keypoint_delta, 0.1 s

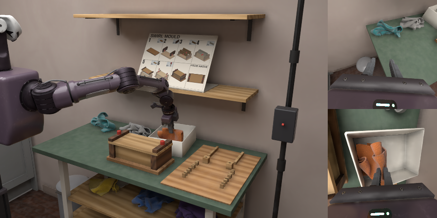R 39 608 1552, 12 94 31, 37 -34 87, 8. L -675 540 1762, 59 71 39, 55 0 -83, 41. Base. Camera 1588, 0 30 95, 100 0 0

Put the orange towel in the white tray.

R500503502503497507500499499 L500500500 B500500500
